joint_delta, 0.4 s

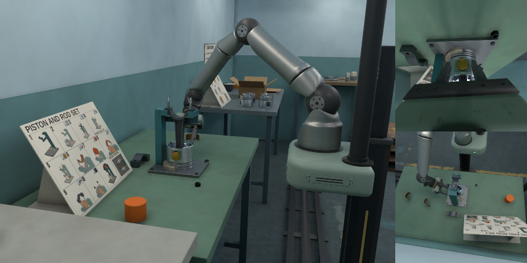R joints 22 47 1 96 39 60 38, 553 -69 866, 0 60 -80, -100 -5 -3, 49. Torso joints 522. Camera 128 1315 1269, 25 -94 -24, -96 -26 1

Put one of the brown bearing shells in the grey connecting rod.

R454515436387342468435536
